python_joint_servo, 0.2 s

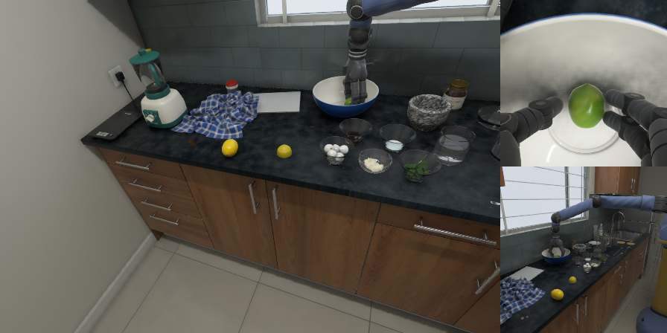R joints 102 72 -126 59 -70 16 -40, 650 -942 43, 0 1 -100, -47 88 1, 52, tips 0 -38 177, 15 37 178, -15 37 178. Torso joints 818. Camera 570 125 641, 37 -65 -66, -91 -38 -14
arm.servo_j([1.781, 1.252, -2.204, 1.026, -1.223, 0.277, -0.690])
arm.gripper.move(0.052)
arm.move_thumb(0.000, -0.038, 0.177)
arm.move_index(0.015, 0.037, 0.178)
arm.move_middle(-0.015, 0.037, 0.178)
torso.move(0.818)

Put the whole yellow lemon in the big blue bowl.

arm.servo_j([1.813, 1.260, -2.198, 1.034, -1.259, 0.263, -0.699])
arm.gripper.move(0.067)
arm.move_thumb(0.000, -0.046, 0.177)
arm.move_index(0.015, 0.045, 0.178)
arm.move_middle(-0.015, 0.045, 0.178)
